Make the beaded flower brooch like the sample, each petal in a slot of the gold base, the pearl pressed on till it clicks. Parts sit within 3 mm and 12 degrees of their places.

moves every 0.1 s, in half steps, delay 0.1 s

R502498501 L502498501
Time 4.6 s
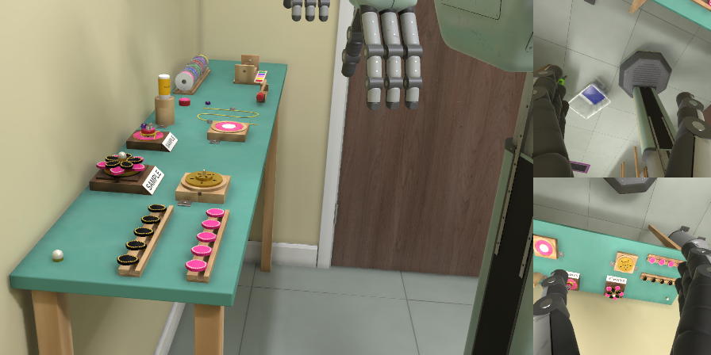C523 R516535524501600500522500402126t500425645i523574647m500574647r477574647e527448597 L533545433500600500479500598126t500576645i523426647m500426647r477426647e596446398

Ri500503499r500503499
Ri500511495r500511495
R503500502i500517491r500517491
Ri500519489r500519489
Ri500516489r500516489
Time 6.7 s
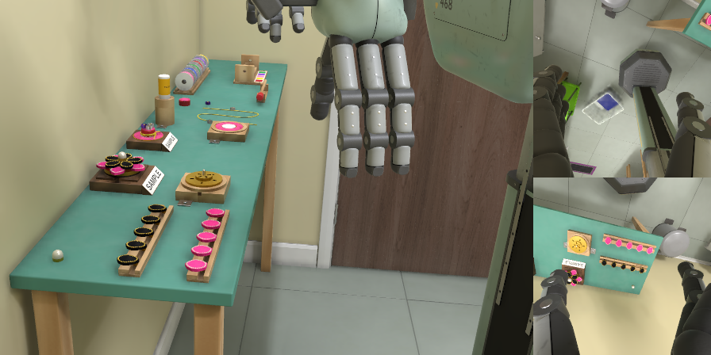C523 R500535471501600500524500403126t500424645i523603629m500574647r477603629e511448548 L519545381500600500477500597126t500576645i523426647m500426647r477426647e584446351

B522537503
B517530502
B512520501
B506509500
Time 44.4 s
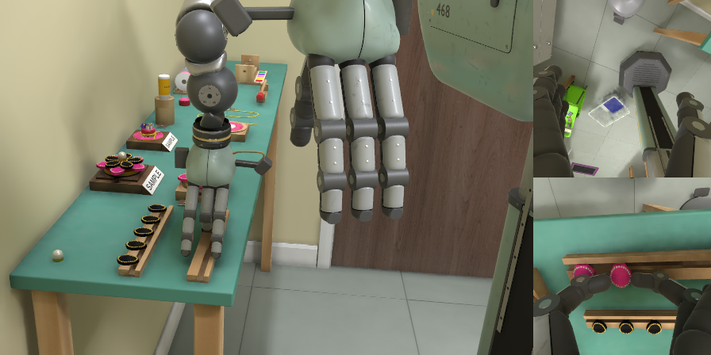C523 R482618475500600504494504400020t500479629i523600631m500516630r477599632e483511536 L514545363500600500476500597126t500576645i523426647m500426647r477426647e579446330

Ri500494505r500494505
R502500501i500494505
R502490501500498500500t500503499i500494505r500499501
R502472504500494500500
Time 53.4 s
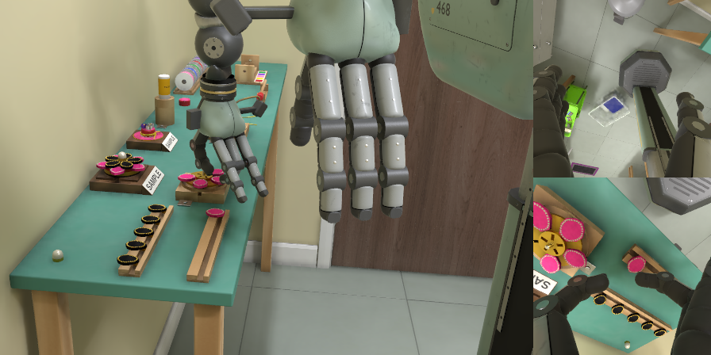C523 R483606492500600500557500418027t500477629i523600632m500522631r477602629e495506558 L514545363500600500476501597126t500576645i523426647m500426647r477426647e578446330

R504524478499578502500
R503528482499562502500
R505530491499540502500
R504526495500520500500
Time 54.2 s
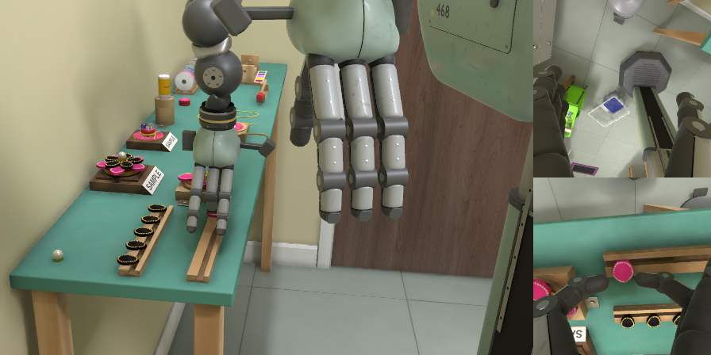C523 R484615486500600500492500400027t500477629i523600632m500522631r477602629e491513552 L514545363500600500476500597126t500576645i523426647m500426647r477426647e579446330

hold
R498504499
R497510498
R498512499
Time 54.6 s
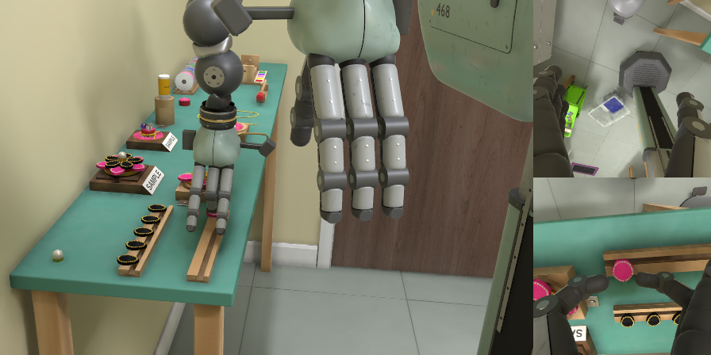C523 R483615486500600500492500400027t500477629i523600632m500522631r477602629e491513552 L514545363500600500476500597126t500576645i523426647m500426647r477426647e579446330

R500510500
R503506500
R504504501
hold
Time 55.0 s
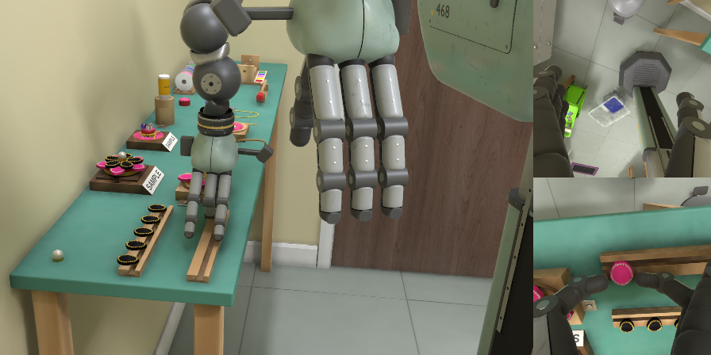C523 R483618486500600500492500400027t500477629i523600632m500522631r477602629e491514551 L514545363500600500476500597126t500576645i523426647m500426647r477426647e579446330

R502500501
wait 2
Rt500502500i500503497m500498500
Rt500505500m500495500
hold
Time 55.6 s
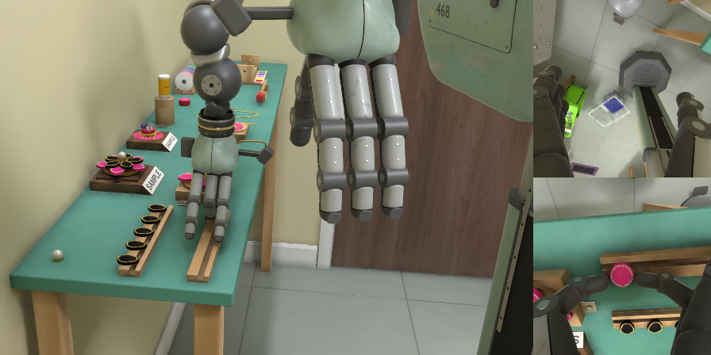C523 R483618486500600500492500400026t500477629i523599632m500521631r477602629e491515551 L514545363500600500476500597126t500576645i523426647m500426647r477426647e579446330

Rt500504500m500495500
Rt500499500m500499500
Rt500501499i500502498m500496498r500498502
Rt500501498i500499501r500495504
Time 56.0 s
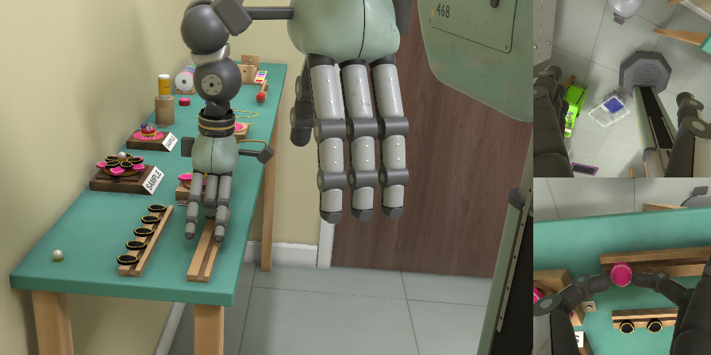C523 R483618486500600500492500400020t500480629i523599632m500518631r477602630e491515551 L514545363500600500476500597126t500576645i523426647m500426647r477426647e579446330

Rt500503498i500498502m500495498r500494505
Ri500497502r500494505
Rr500494505
Ri500498502
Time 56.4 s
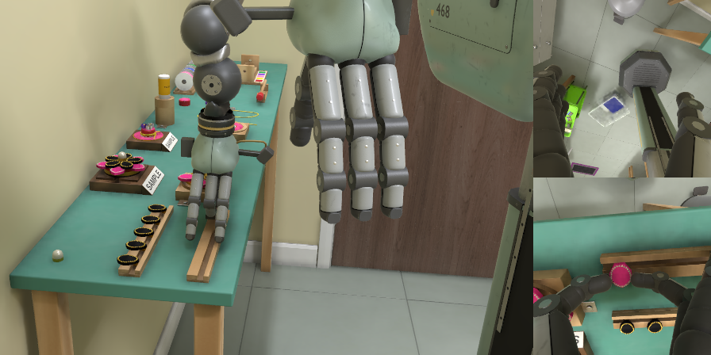C523 R483618486500600500492500400019t500480629i523596635m500517630r477596635e491515551 L514545363500600500476500597126t500576645i523426647m500426647r477426647e579446330

R502496501i500495504r500499501
R502480501500502500500
R500460507500506500500t500503499i500498502
R492442530502524501500e515464529
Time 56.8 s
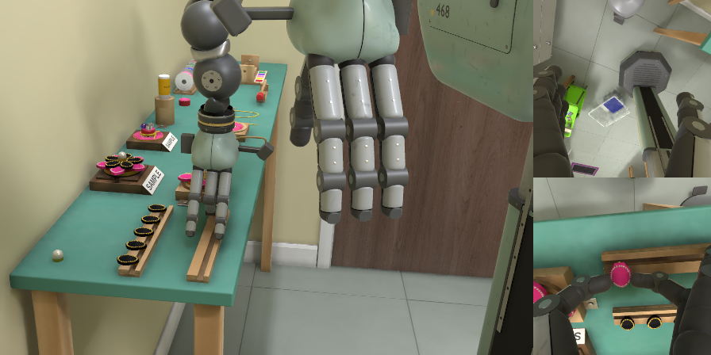C523 R483615486500600500491500400018t500480629i523592638m500516630r477594637e491514552 L514545363500600500476500597126t500576645i523426647m500426647r477426647e579446330

R482434557500544503500e527450546
R476446580500564503500e545456560 Le493500502
R471466596502578504500e554476564
R469488600502582504500e553494556
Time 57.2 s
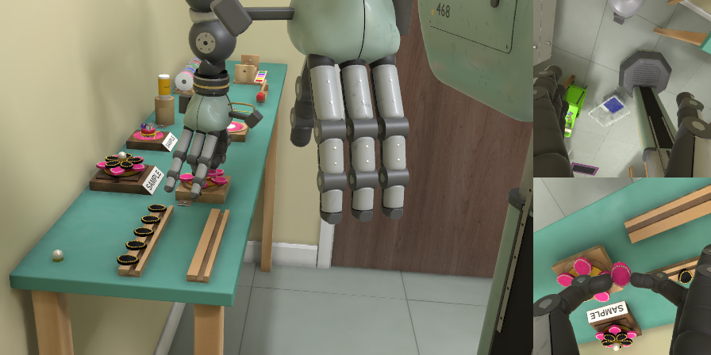C523 R478604500498600501455500411018t500480629i523591638m500516630r477594637e498505562 L514545363500600500476500597126t500576645i523426647m500426647r477426647e578446330

R468502594503578502500
R475516579503564502500
R482528559503548502500
R491530531502526501500
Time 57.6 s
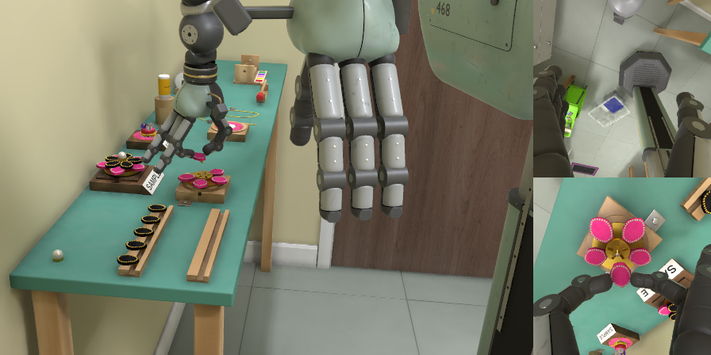C523 R472605518498600504416500446018t500480629i523591638m500516630r477594637e508505572 L514545363500600500476501597126t500576645i523426647m500426647r477426647e578446330

R497526510502510501500
R502514501
hold
hold
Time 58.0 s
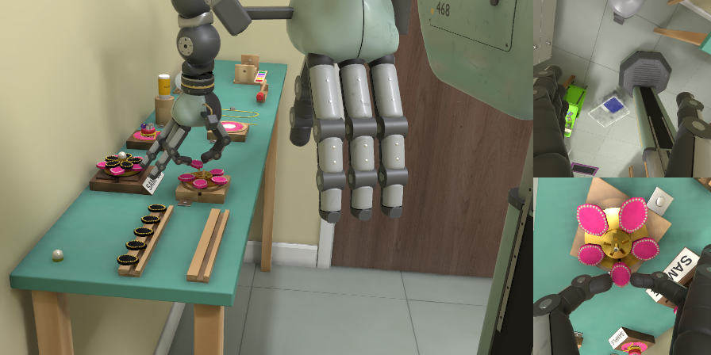C523 R471610521498600505412500453018t500480629i523591638m500516630r477594637e509507573 L514545363500600500476500597126t500576645i523426647m500426647r477426647e578446330

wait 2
R502504501498500499500
R502508501
R502506501498500499500
R503504500
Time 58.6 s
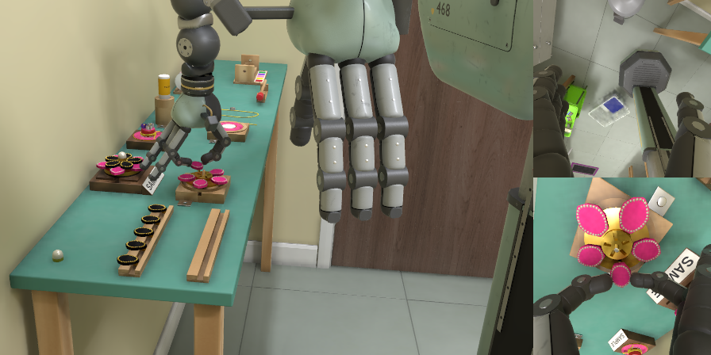C523 R471611521498600504412500453018t500480629i523591638m500516630r477594637e509508573 L514545363500600500476500597126t500576645i523426647m500426647r477426647e578446330

R503502500
R503502500
R501504498497500500500
R501504498496500499500
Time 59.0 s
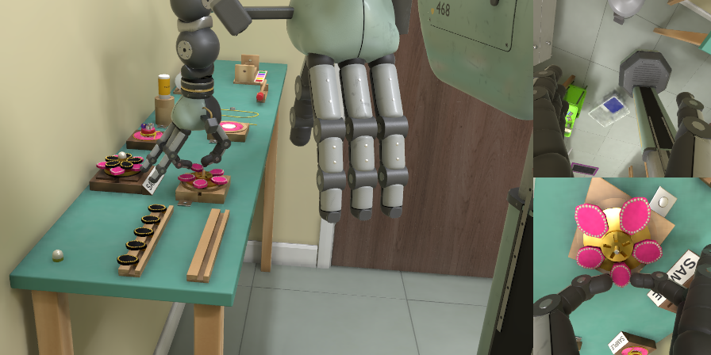C523 R471612521498600504412500453018t500480629i523591638m500516630r477594637e509508573 L514545363500600500476501597126t500576645i523426647m500426647r477426647e578446330

R503504500495500496500
R502504501494500495500
hold
hold
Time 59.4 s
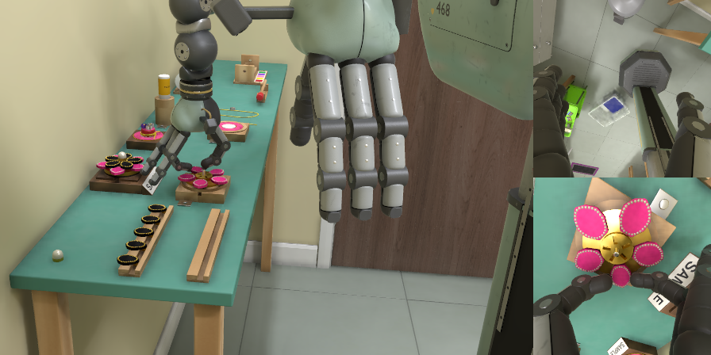C523 R471613521501600500412501453018t500480629i523591638m500516630r477594637e510509573 L514545363500600500476501597126t500576645i523426647m500426647r477426647e578446330

hold
Rt500501499i500501499m500498499
Rt500499500i500501500m500499500
Rm500501500
Rt500499500i500501499
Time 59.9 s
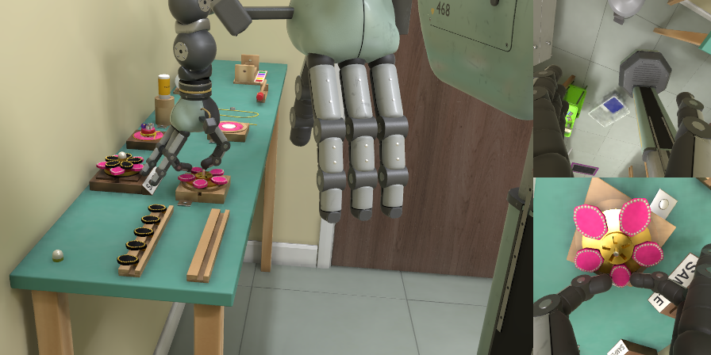C523 R471613521501600499412501453018t500480629i523591639m500516630r477594637e510509574 L514545363500600500476500597126t500576645i523426647m500426647r477426647e578446330

Rt500499500i500501499m500503500
Rt500497500i500506496m500505500r500504496
Ri500508494r500505496
Ri500508493r500507494
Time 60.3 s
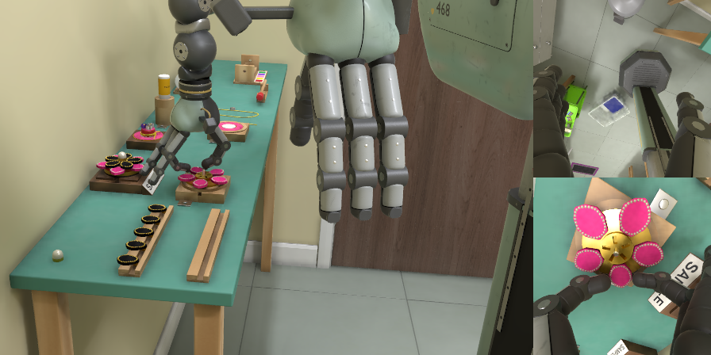C523 R471613521501600499412501453024t500478629i523594636m500519630r477595636e510509574 L514545363500600500476501597126t500576645i523426647m500426647r477426647e578446330

Ri500506495r500507494
Ri500504496r500504497
R503500500r500504496
hold
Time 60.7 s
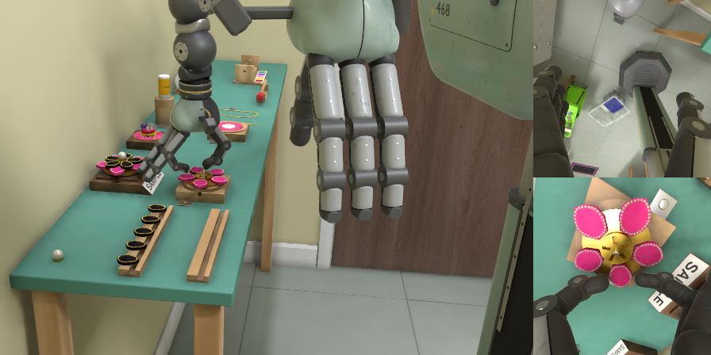C523 R471613521501600499412501453027t500477629i523601630m500521630r477600632e510509574 L514545363500600500476501597126t500576645i523426647m500426647r477426647e578446330

R502490497500498500500i500504496
R499472492500496500500i500504496
R494460468500488500500
R488458433500476500500
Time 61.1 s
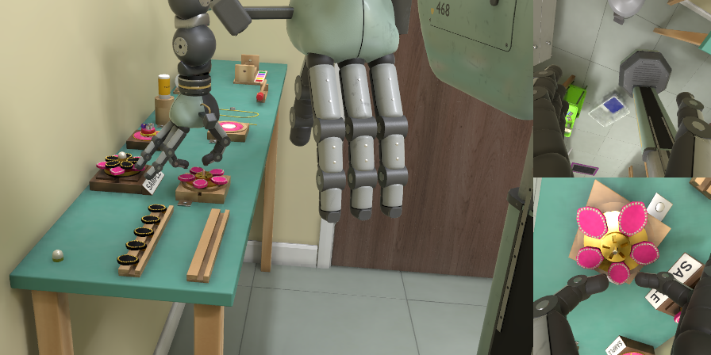C523 R470610520501600499413501451027t500476629i523599633m500521630r477602629e510508574 L514545363500600500476501597126t500576645i523426647m500426647r477426647e578446330

R482464408503468500500e433480436
R478474395503462500500e424480421
R477482389503458500500i500504496e425488410
R480490389501460498500e432490405
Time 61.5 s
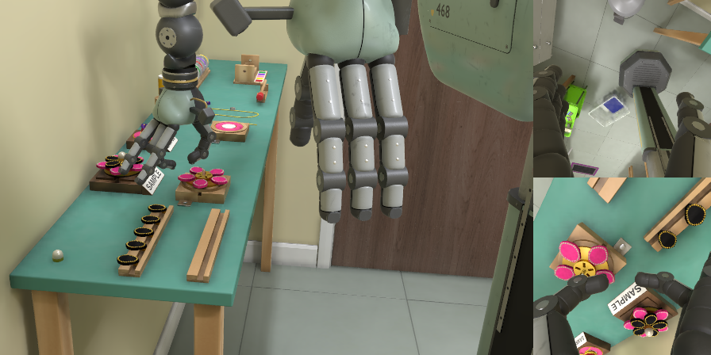C523 R466604500501600501428501431027t500476629i523598633m500521630r477602629e498505562 L514545363500600500476501597126t500576645i523426647m500426647r477426647e578446330

R479494386500458500500e438482394
R478498387500458500500e445476387
R477504392502458501500i500504496e454488386
R477506389502458501500e462496382
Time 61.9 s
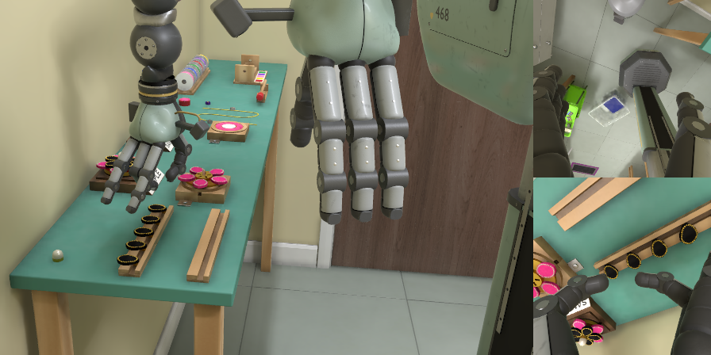C523 R461603475502600502453502412027t500476629i523598633m500521630r477602629e485501540 L514545363500600500476501597126t500576645i523426647m500426647r477426647e579447330

R480516391500460500500
R481524400500462500500
R483526411500466500500i500504496
R487534432502474501500
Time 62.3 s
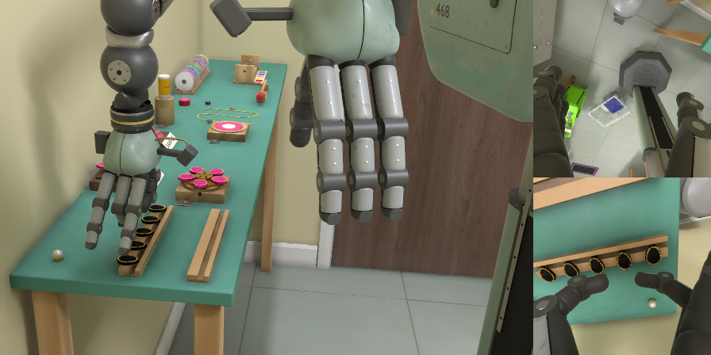C523 R456607452501600503481503402027t500476629i523598633m500521630r477602629e478502515 L514545362500600500476500597126t500576645i523426647m500426647r477426647e579446330

R491534455500484503500
R497532480499492502500
R500522497
Ri500504496
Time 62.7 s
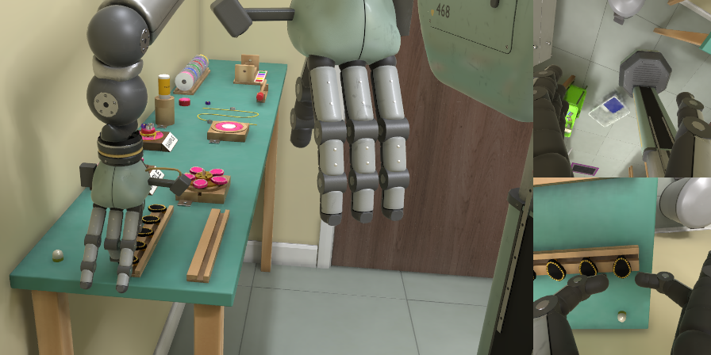C523 R454615444501600504492504400027t500476629i523597634m500521630r477602629e478507502 L514545362500600500476500597126t500576645i523426647m500426647r477426647e579446330

R502500501
hold
hold
R496502502i500504497
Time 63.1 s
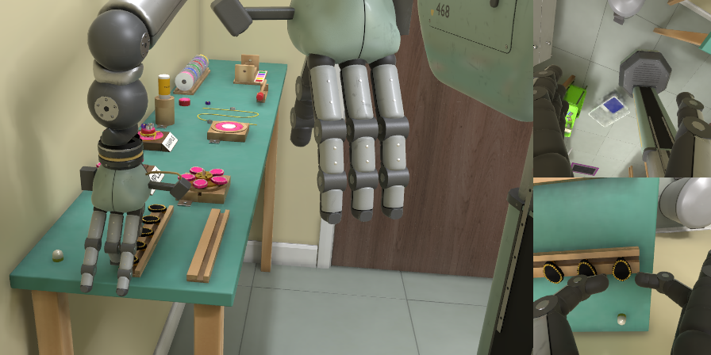C523 R454615444500600504492504400027t500476629i523597634m500521630r477602629e478508502 L514545362500600500476500597126t500576645i523426647m500426647r477426647e579446330

R492504501
R494506501
R500506503i500504496
R503506502
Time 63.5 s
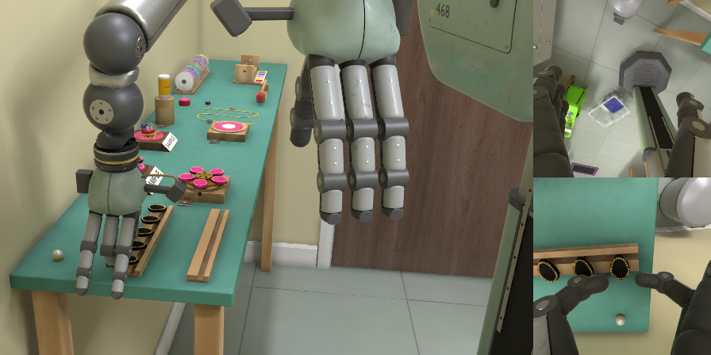C523 R453617443500600504492504400027t500476629i523600632m500521630r477602629e478509501 L514545362500600500476500597126t500576645i523426647m500426647r477426647e579446330

R503506502i500504497
R502506501i500503498
Ri500503497
R500500503
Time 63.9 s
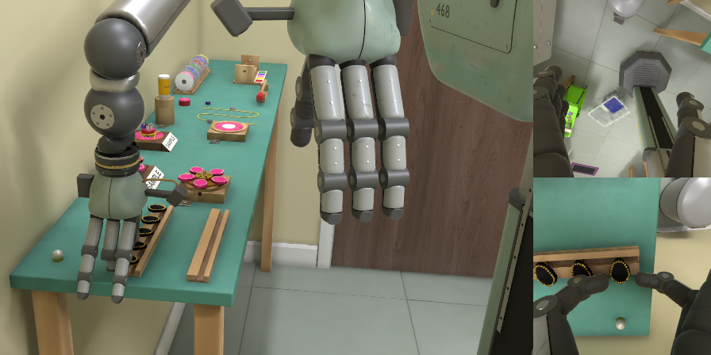C523 R453618443500600503492504400027t500476629i523602630m500521630r477602629e478510500 L514545362500600500476500597126t500576645i523426647m500426647r477426647e579446330

Ri500502498
hold
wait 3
R502498504
hold
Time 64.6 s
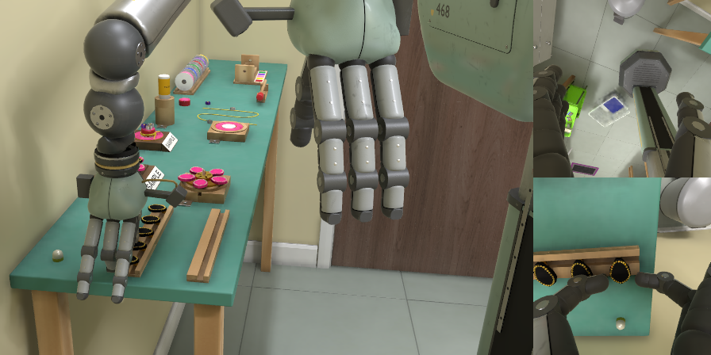C523 R453618444500600504492504400027t500476629i523601631m500521630r477602629e478510501 L514545362500600500476500597126t500576645i523426647m500426647r477426647e579446330

R502498504
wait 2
Rt500502500i500502498m500499500
Rt500505500m500495500
hold
